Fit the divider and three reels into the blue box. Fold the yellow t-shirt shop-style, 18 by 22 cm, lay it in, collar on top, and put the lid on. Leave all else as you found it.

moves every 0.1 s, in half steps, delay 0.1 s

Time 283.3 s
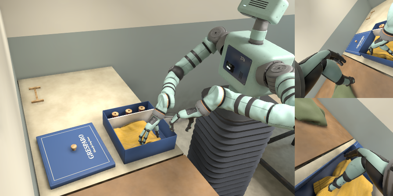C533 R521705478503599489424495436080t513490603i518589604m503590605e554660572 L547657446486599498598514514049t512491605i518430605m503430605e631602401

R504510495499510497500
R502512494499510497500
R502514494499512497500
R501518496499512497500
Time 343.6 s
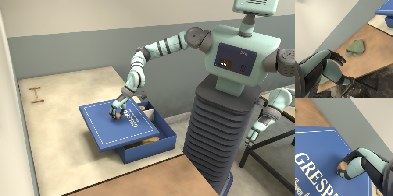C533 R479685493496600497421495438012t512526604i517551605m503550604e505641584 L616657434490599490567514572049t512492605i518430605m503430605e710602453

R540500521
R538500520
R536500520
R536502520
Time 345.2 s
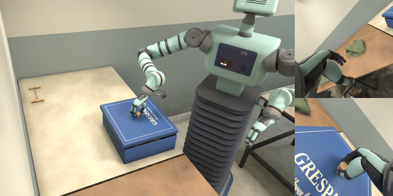C533 R504689505497600497420496440012t512526604i517551605m503550604e508646594 L616657434490599490567514573049t512492605i518430605m503430605e710602453

R505500504
R503500503
R503500503
R503500503
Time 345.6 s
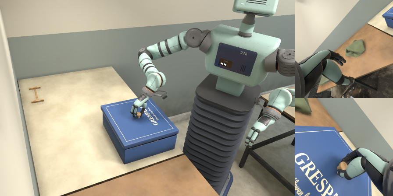C533 R504690505497600497420496440012t512526604i517551605m503550604e508646594 L616657434490599490567514573049t512492605i518430605m503430605e710602453

hold
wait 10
R502498501
R502498501500502500500
R501498503
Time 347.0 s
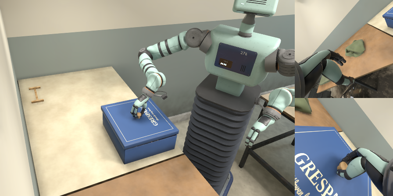C533 R504691506497600497420496440012t512526604i517551605m503550604e509647594 L616657434490599490567514573049t512492605i518430605m503430605e710602453

R503498503
R504498501
R502500501
hold
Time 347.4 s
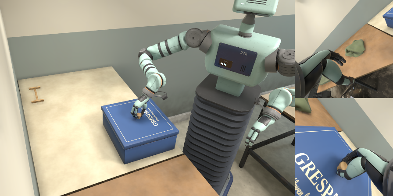C533 R505691506497600498420496441012t512526604i517551605m503550604e509647594 L616657434490599490567514573049t512492605i518430605m503430605e710602453

R501498503t502511497i499489496m501497499
hold
R503496503499500502500
hold
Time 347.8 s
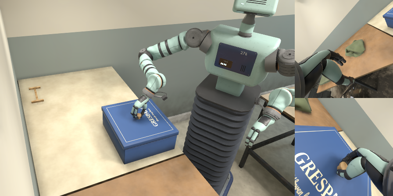C533 R505692506497600498420496441012t513525604i517551605m504550605e509647594 L616657434490599490567514573049t512492605i518430605m503430605e710602453

hold
hold
hold
hold
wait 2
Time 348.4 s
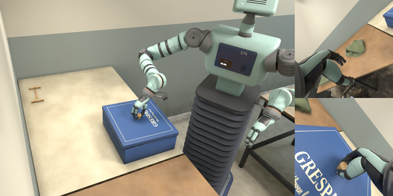C533 R505692506496600497420495441012t513525604i517551605m504550605e509647594 L616657434490599490567514573049t512492605i518430605m503430605e710602453

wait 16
Rt500511498
hold
hold
hold
hold
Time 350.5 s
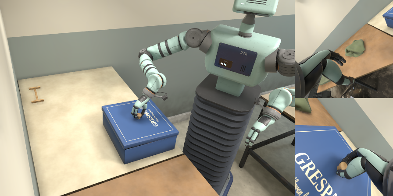C533 R505692506496600497420495441013t512525605i517551605m504550605e509647594 L616657434490599490567514573049t512492605i518430605m503430605e710602453

hold
hold
R502498501
R500500500
R499504502e498496499
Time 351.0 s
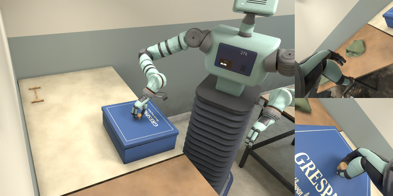C533 R505692506496600497420495441013t512525605i517551605m504550605e509648594 L616657434490599490567514573049t512492605i518430605m503430605e710602453

R501504503
R501504503
R501506503
R502506501
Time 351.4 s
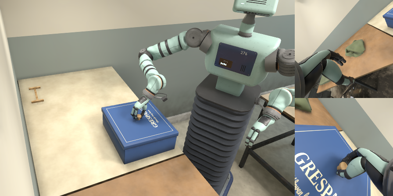C533 R505694506496600497420495441013t512525605i517551605m504550605e509647594 L616657434490599490567514573049t512492605i518430605m503430605e710602453

R502504501
R501502503
hold
hold
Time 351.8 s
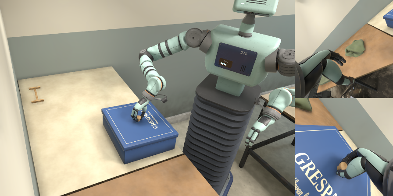C533 R505696506496600497420495441013t512525605i517551605m504550605e510648594 L616657434490599490567514573049t512492605i518430605m503430605e710602453

Rt502512496i500490496
hold
hold
R502498501
R500500500503500499500
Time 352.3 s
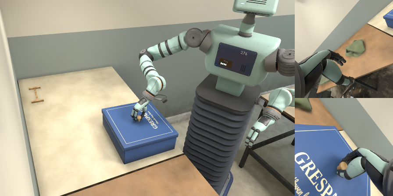C533 R505696506496600497420495440013t512525604i517551605m504550605e510648594 L616657434490599490567514573049t512492605i518430605m503430605e710602453

R499500502
R501500503
R502500501503498499500
R502500501
